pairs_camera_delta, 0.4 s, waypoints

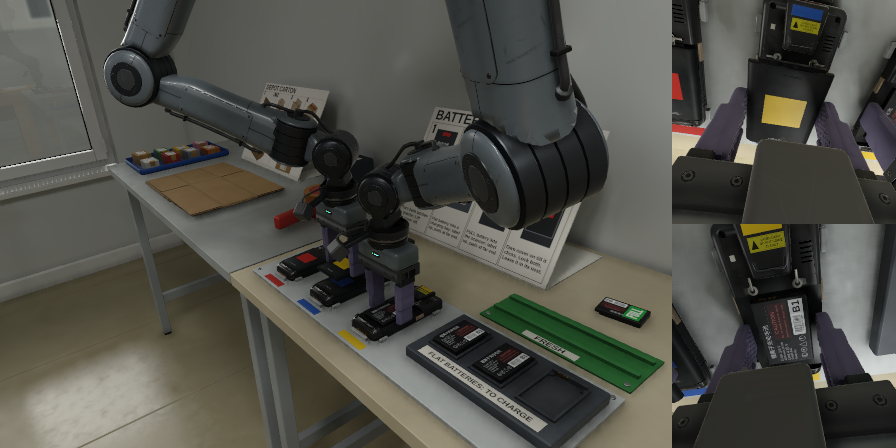R 91 139 830, 8 92 39, 59 28 -76, 58. L 16 70 925, 8 91 40, 58 28 -77, 66. Base. Camera 489, -8 -92 -40

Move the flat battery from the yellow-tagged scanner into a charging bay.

R: position x=+0 y=+0 z=+0 grip=-23 | L: position x=+0 y=+0 z=+0 grip=-10 | base forward=+0 left=+0 turn_left=+0.0
